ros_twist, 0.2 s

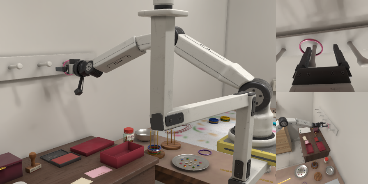R 881 113 1192, 100 0 -6, 0 100 0, 61. Camera -156 858 1324, 63 -75 -19, -77 -64 0

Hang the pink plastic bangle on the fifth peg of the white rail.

twist: {linear: {x: 0.000, y: 0.000, z: 0.000}, angular: {x: 0.00, y: 0.00, z: 0.00}}
gripper: {position: 0.068}
